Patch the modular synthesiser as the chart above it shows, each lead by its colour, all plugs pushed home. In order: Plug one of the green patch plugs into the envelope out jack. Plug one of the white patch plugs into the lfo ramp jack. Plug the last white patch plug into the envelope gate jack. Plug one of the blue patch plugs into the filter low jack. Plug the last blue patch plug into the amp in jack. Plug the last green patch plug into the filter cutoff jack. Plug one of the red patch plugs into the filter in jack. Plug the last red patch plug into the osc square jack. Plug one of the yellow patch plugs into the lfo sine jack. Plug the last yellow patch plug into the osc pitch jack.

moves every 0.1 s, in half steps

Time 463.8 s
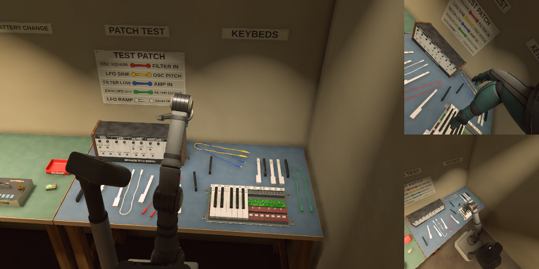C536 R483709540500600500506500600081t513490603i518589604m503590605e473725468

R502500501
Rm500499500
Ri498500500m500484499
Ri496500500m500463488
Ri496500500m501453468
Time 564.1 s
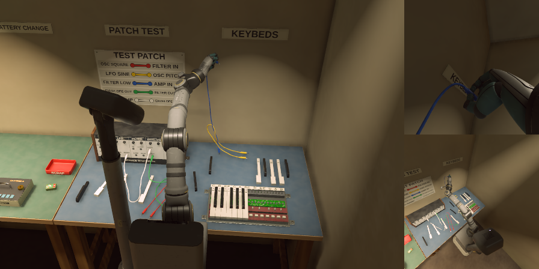C536 R514678633557522579540408498000t514532589i516547591m505538552e477702517

R423466502539486509500
R448476501526488506500
R473488501515494504500
hold
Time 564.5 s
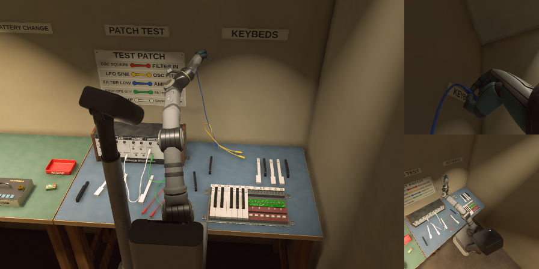C536 R503673633550510586544412484000t514532589i516547591m505538552e474703518

hold
Rt505522484i506478481
Rt505519488i505481485m500501499
Rt504515491i504484488m500501498
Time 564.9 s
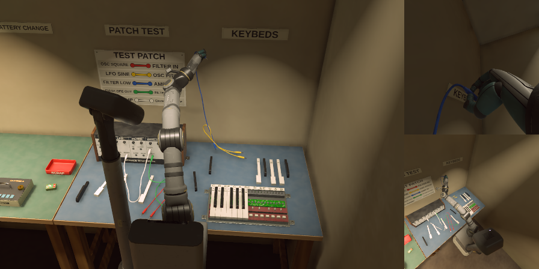C536 R503673633550509586545412483000t514532589i516547591m505538552e474703519

Rt503511494i503487491m500501499
hold
hold
hold
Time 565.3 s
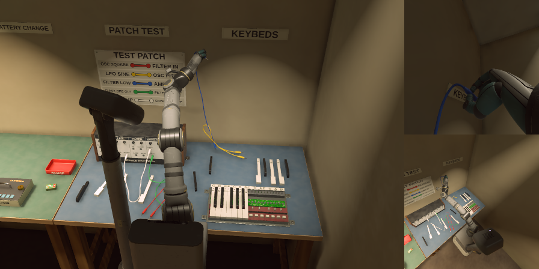C536 R503673633550509586545412483000t514531590i516546591m505539551e474703519

Rm500499501
hold
hold
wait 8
R503494500500498500500
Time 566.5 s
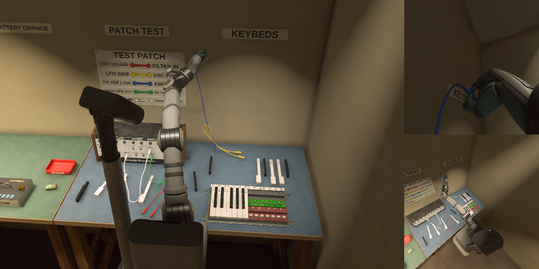C536 R503673633550509586545412483000t514531590i516546591m506538552e474703519

R513474497503494500500
R525444495507490498500
R542412493511484499500
R553390492514480499500
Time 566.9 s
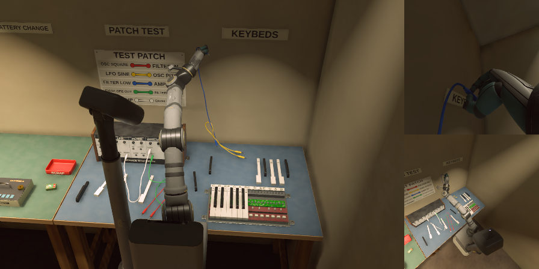C536 R506665633546506588545412483000t514531590i516546591m506538552e475703518

R558384493516478500500
R555390493516478500500t503514493i503486490
R538422495511484499500t504517491i504484488
R521458496t504519488i504482485
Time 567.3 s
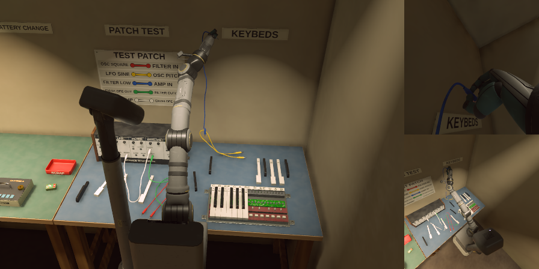C536 R514648632536499593547414481000t514531590i516546591m506538552e481706522

Rt505522486i505480483
Rt505524483i506478480
Rt505526481i506476477
hold
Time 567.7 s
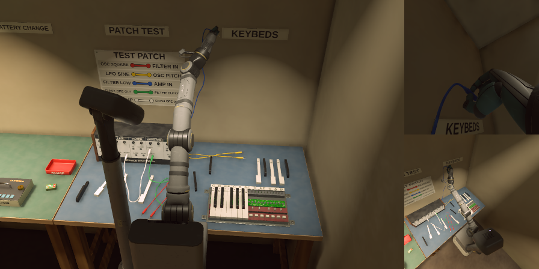C536 R515646632534498594547414481000t514532589i516547591m506538552e482706522

Rt506525481
hold
hold
hold
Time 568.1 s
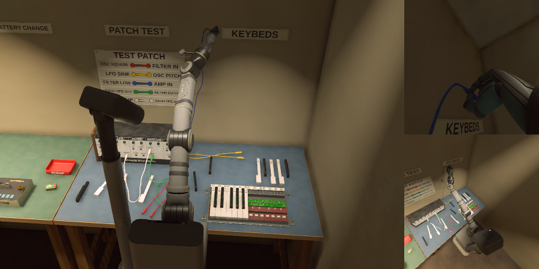C536 R515646632534498594546414481000t514532589i516547591m506538552e482706523

hold
hold
hold
hold
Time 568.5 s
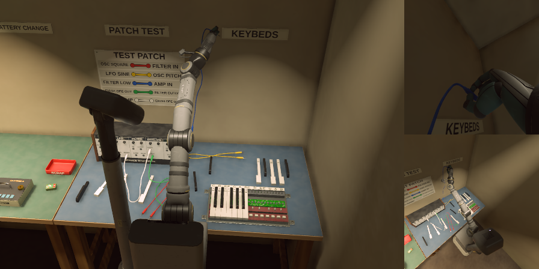C536 R515646632534498594547414481000t514532589i516547591m506538552e482706523

hold
hold
hold
hold
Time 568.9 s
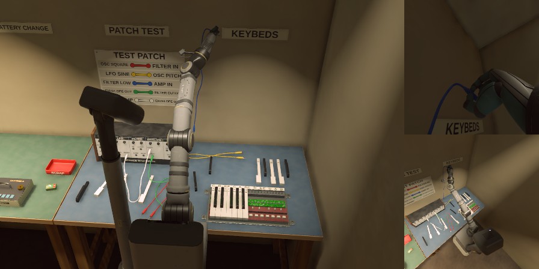C536 R515646632534498594547414481000t514532589i516547591m506538552e482706523

hold
hold
hold
hold
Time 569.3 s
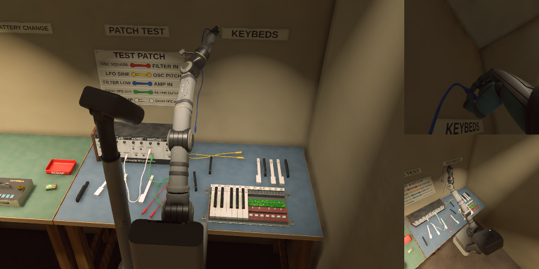C536 R515646632534498594547414481000t514532589i516547591m506538552e482706523

hold
hold
hold
hold
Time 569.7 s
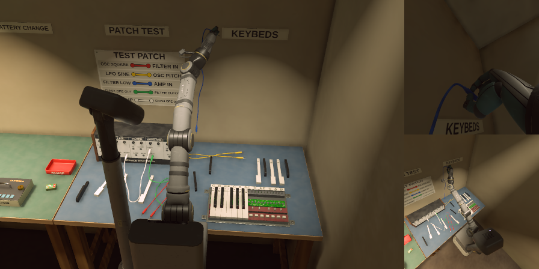C536 R515646632534498594547414481000t514532589i516547591m506538552e482706523

hold
hold
hold
hold
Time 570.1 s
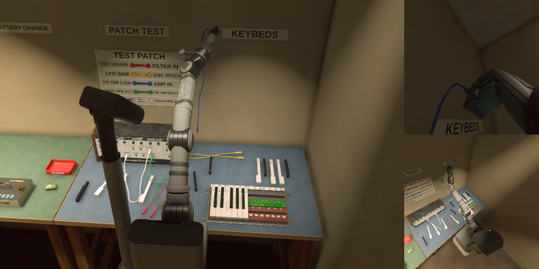C536 R515646632534498594547414481000t514532589i516547591m506538552e482706523

hold
hold
hold
hold
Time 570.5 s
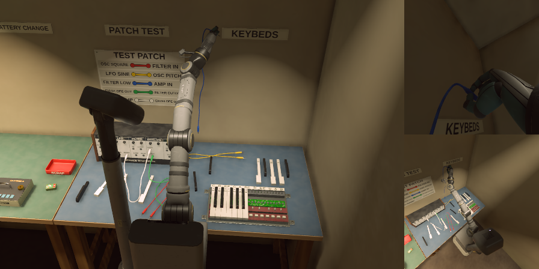C536 R515646632534498594547414481000t514532589i516547591m506538552e482706523

hold
hold
hold
hold
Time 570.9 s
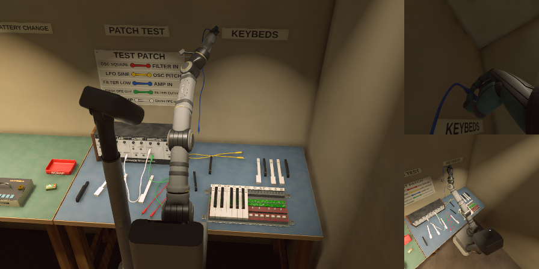C536 R515646632534498594547414481000t514532589i516547591m506538552e482706523

hold
hold
hold
hold
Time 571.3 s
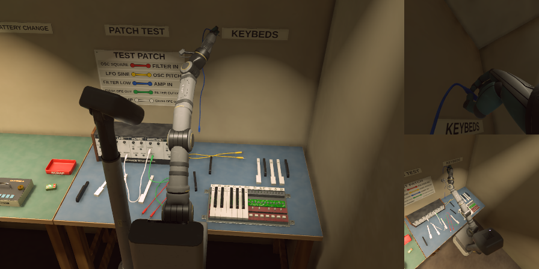C536 R515646632534498594547414481000t514532589i516547591m506538552e482706523

hold
hold
hold
hold
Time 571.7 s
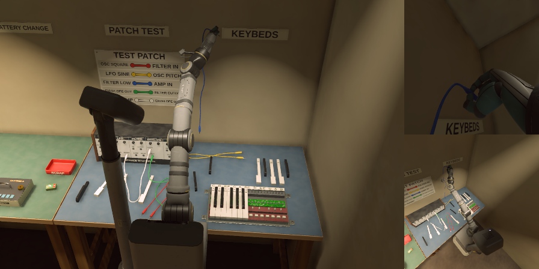C536 R515646632534498594547414481000t514532589i516547591m506538552e482706523

hold
hold
hold
hold
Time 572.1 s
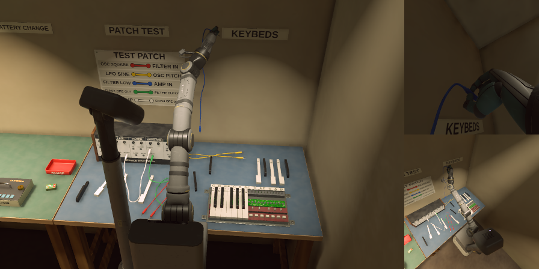C536 R515646632534498594547414481000t514532589i516547591m506538552e482706523

R495502481492502501500
R490508456482504503500
R482514424469508506500
R477522404460510508500
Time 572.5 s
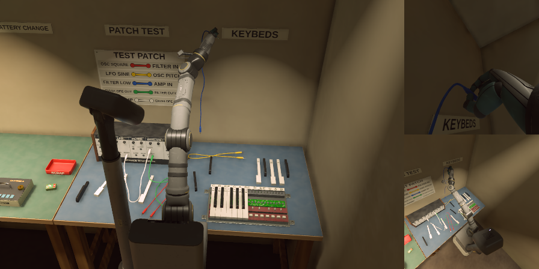C536 R513647627536505593547413487000t514532589i516547591m506538552e480699514

R472528398454510512500
R468534400452508512500
R460538406450508514500
R452542413449506515500
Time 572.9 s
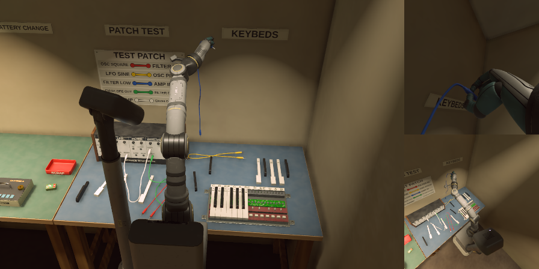C536 R509653610540531587552415506000t515532589i516547591m506538552e479691493

R443544421448504517500
R436548430448502517500
R429552442446502518500
R423554453446502518500t507525482i507476476
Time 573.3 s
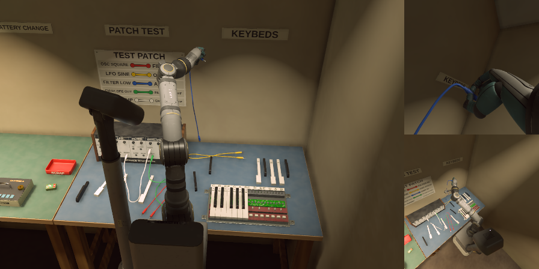C536 R498661597537557573560425528000t515532589i516547591m506538552e479690484

R421552464446500518500
R422550473449500515500
R435542481457500512500
R450532488467500509500
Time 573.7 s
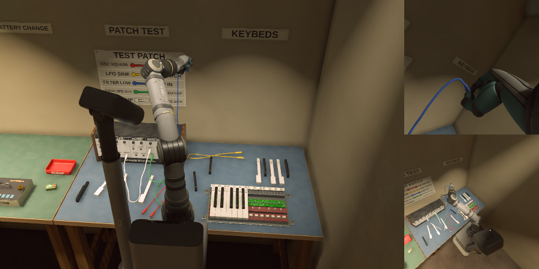C536 R485670591532578553566441547000t520532590i516546591m506538552e477690487

R471518495481500505500t500524482i507477477
R488508498t498520486i506479481
Rt497516490i505481484m500501499
Rt496513493i504484488
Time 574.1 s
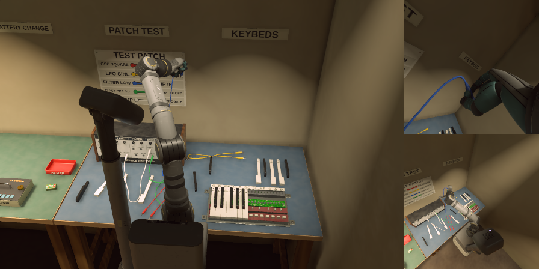C536 R481673589530583547567447552000t521533590i516546591m505538552e475690490

Rt495509496i503487491
Rt496510495
hold
Rt499513493m500499501
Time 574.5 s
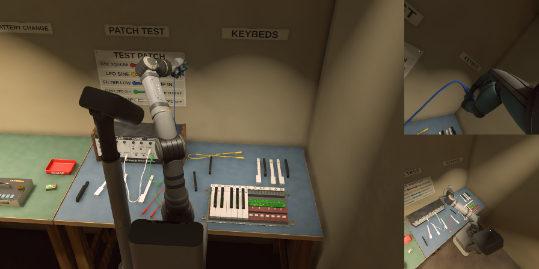C536 R482673589530583547567447552000t517530591i516546591m505539551e475690490

R503500503
hold
hold
hold
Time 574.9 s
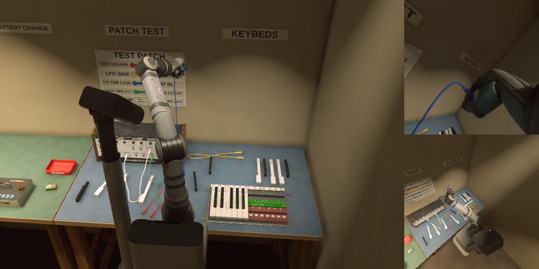C536 R482673590530583547567447552000t517530591i516546591m506538552e475690490

hold
hold
hold
hold
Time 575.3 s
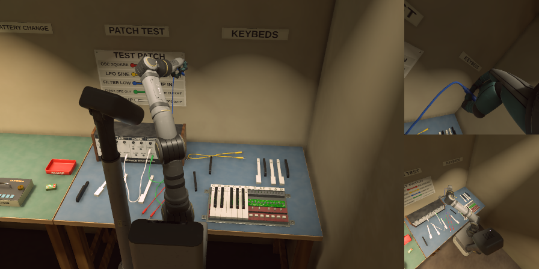C536 R482673590530583547567447552000t517530591i516546591m506538552e475690490

hold
hold
hold
hold
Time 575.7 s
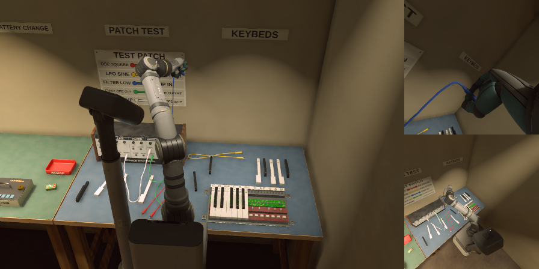C536 R482673590530583547567447552000t516530591i516546591m506538552e475690490

hold
hold
hold
hold
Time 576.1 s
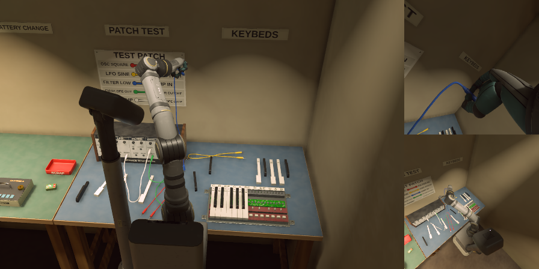C536 R482673590530583547567447552000t516530591i516546591m506538552e475690490

hold
hold
hold
hold
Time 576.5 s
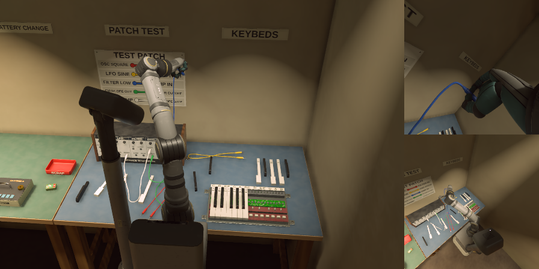C536 R482673590530583547567447552000t516530591i516546591m506538552e475690490

hold
hold
hold
hold
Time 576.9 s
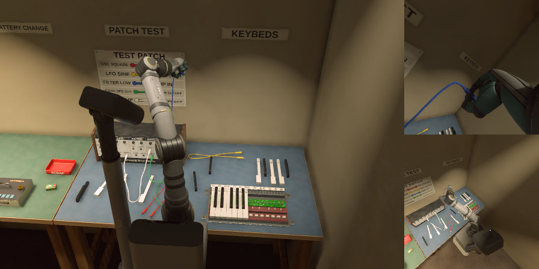C536 R482673590530583547567447552000t516530591i516546591m506538552e475690490

hold
hold
Rt500513492i503488491
hold
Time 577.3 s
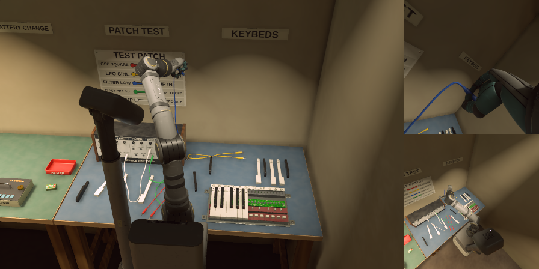C536 R482673590530583547567447552000t516530591i516546591m506538552e475690490

hold
hold
hold
hold
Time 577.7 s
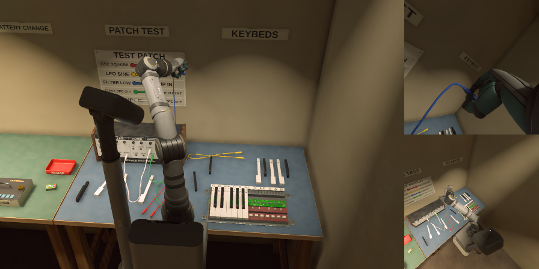C536 R482673590530583547567447552000t515531590i516547591m506538552e475690490

hold
hold
hold
hold
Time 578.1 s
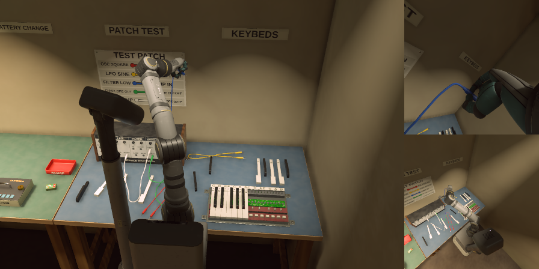C536 R482673590530583547567447552000t515531590i516547591m506538552e475690490

hold
hold
hold
hold
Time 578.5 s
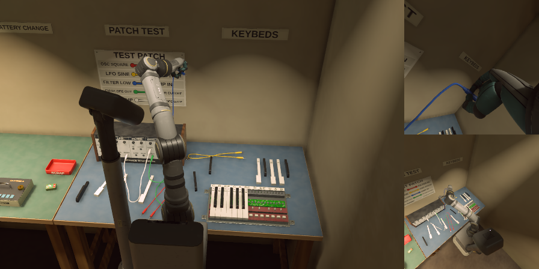C536 R482673590530583547567447552000t515531590i516547591m506538552e475690490

hold
hold
hold
hold
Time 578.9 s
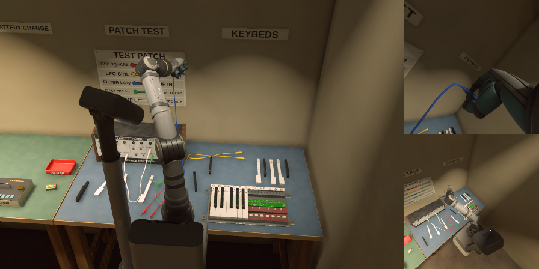C536 R482673590530583547567447552000t515531590i516547591m506538552e475690490

hold
hold
hold
hold
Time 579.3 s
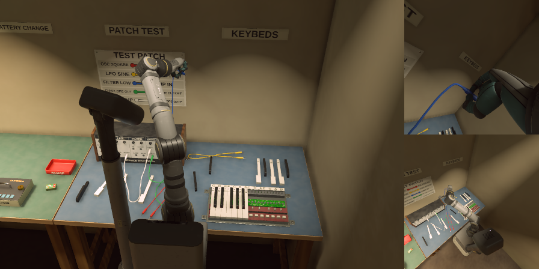C536 R482673590530583547567447552000t515531590i516547591m506538552e475690490

hold
hold
hold
hold
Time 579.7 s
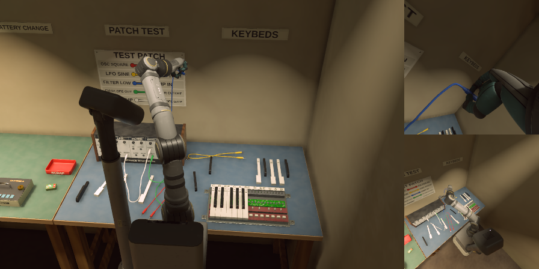C536 R482673590530583547567447552000t515531590i516547591m506538552e475690490

hold
hold
hold
hold
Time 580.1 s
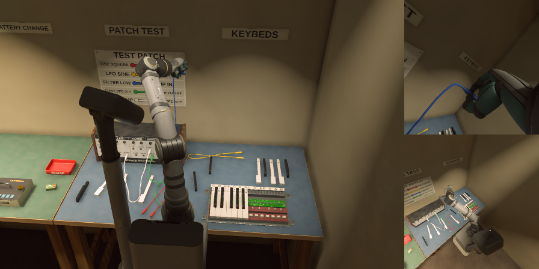C536 R482673590530583547567447552000t515531590i516547591m506538552e475690490

hold
hold
hold
hold
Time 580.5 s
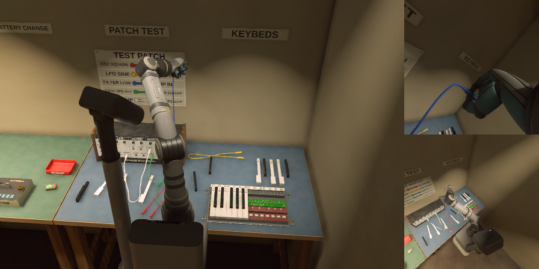C536 R482673590530583547567447552000t515531590i516547591m506538552e475690490

hold
hold
hold
hold
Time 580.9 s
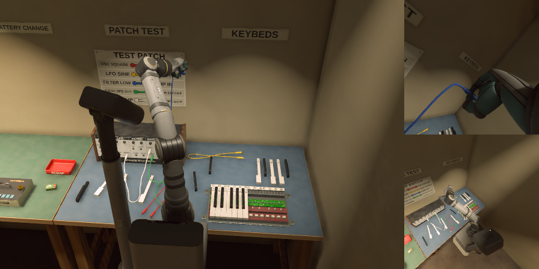C536 R482673590530583547567447552000t515531590i516547591m506538552e475690490

hold
hold
hold
hold
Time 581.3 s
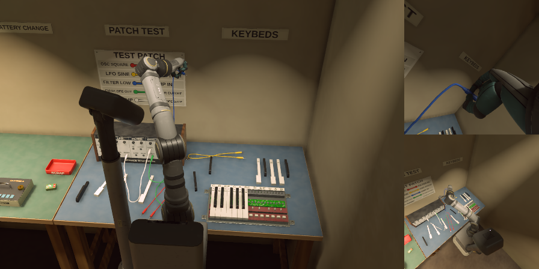C536 R482673590530583547567447552000t515531590i516547591m506538552e475690490

hold
hold
hold
hold
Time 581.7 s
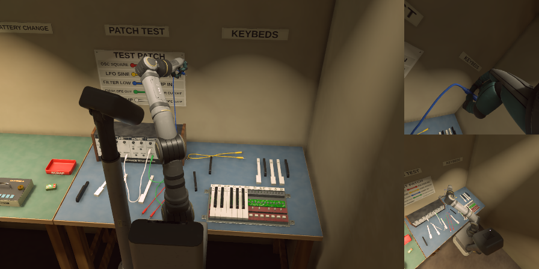C536 R482673590530583547567447552000t515531590i516547591m506538552e475690490

hold
hold
hold
hold
